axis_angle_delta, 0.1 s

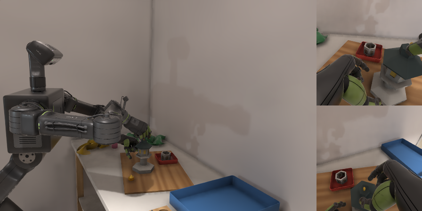R 496 31 190, 24 49 -84, 90 -43 0, 27, tips 15 18 124, 15 77 125, 6 43 69, -10 41 60, -22 40 55. L 467 92 68, 38 -54 -75, -82 -58 0, 46, tips 15 -5 124, 15 -89 125, 6 -44 74, -10 -40 66, -21 -39 59. Base. Camera 394 -1138 569, 15 97 -18, 99 -14 3

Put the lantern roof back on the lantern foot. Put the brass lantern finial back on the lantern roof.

right position: -0.4 -0.6 1.6; rotation: -0.67 0.59 0.45 0.1; gripper: 2.7; thumb: 0.0 0.0 0.0; index: 0.0 0.1 0.0; middle: 0.0 0.1 0.5; ring: 0.0 -0.1 0.4; little: 0.0 0.0 0.1
left position: 0.0 0.0 0.0; gripper: 4.6; thumb: 0.0 0.0 0.0; index: 0.0 -0.1 0.0; middle: 0.0 0.0 0.0; ring: 0.0 0.0 0.0; little: 0.0 0.0 -0.1
base: 0.0 0.0 0.0
